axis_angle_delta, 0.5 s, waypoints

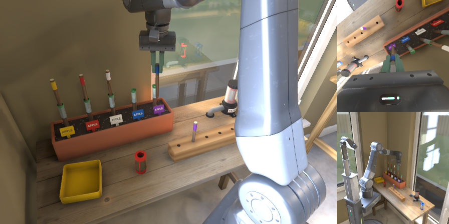R 551 -158 304, -1 1 -100, 73 69 0, 12. Base. Camera 64 338 684, 51 -59 -63, -73 -68 4

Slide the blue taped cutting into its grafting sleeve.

position: 8.4 3.9 3.1; rotation: 0.00 -0.03 1.00 22.9; gripper: 1.0
base: 0.0 0.0 0.0
